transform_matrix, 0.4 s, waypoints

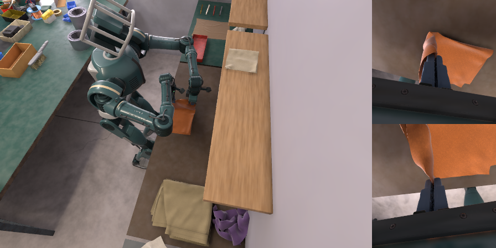R 321 8 909, 14 9 -99, 3 -100 -9, 4. L 442 13 909, -6 9 -99, 3 -100 -9, 2. Base. Camera 536 -771 1929, -9 52 -85, 99 17 0
right matrix: 0.990 0.028 0.137 0.321 0.015 -0.996 0.093 0.008 0.139 -0.090 -0.986 0.909; gripper: 0.004
left matrix: 0.998 0.029 -0.055 0.442 0.034 -0.996 0.087 0.013 -0.053 -0.089 -0.995 0.909; gripper: 0.002
base: 0.000 0.000 0.000

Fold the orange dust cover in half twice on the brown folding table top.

right matrix: 0.990 0.028 0.140 0.321 0.014 -0.995 0.100 0.008 0.142 -0.097 -0.985 0.909
left matrix: 0.998 0.030 -0.055 0.443 0.034 -0.996 0.086 0.014 -0.052 -0.087 -0.995 0.909; gripper: 0.003
